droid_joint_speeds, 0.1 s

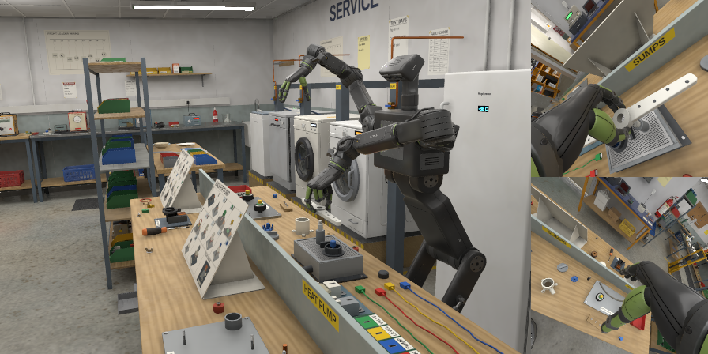R joints 6 130 31 102 -58 77 -150, 381 -311 535, 0 0 -100, 100 0 0, 96, tips 15 -12 123, 21 106 124, 4 106 125, -13 107 122, -28 104 102. L joints 109 50 -117 116 57 -62 78, 503 199 191, 0 1 -100, -100 -2 0, 33, tips 15 -20 124, 24 -67 125, 6 -68 125, -10 -43 56, -22 -42 50. Torso joints 467. Base. Camera 1106 1557 600, -29 -94 -20, -95 30 -3

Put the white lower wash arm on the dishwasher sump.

[0.00, 0.00, 0.00, 0.00, 0.00, 0.00, 0.00, 0.00, 0.000, 0.000, 0.000, 0.000, 0.000, 0.000, 0.000, 0.000, 0.000, 0.000, 0.000, 0.000, 0.000, 0.000, 0.000, -0.01, 0.01, -0.01, 0.01, -0.02, 0.01, 0.01, 0.81, -0.005, 0.034, 0.011, -0.005, -0.013, 0.005, 0.001, -0.012, 0.007, 0.000, 0.000, 0.000, 0.000, 0.000, 0.000, 0.000, 0.000, 0.000, 0.00]
